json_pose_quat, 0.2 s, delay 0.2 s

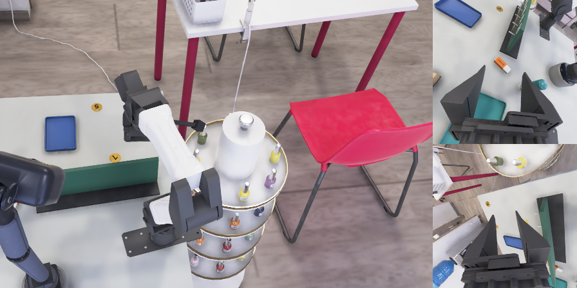R 269 -363 976, 42 -24 -87, -85 23 -48, 42. L 276 100 901, -5 -83 -56, -98 -6 18, 75. Camera -519 -63 2046, 52 -30 -80, -35 -93 13
{"right": {"position": [0.269, -0.363, 0.976], "rotation": [0.101, -0.574, 0.779, -0.231], "gripper": 0.042}, "left": {"position": [0.276, 0.100, 0.901], "rotation": [0.376, 0.671, -0.574, 0.281], "gripper": 0.075}}

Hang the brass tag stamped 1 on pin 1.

{"right": {"position": [0.287, -0.330, 0.962], "rotation": [0.084, -0.377, 0.912, -0.141]}}
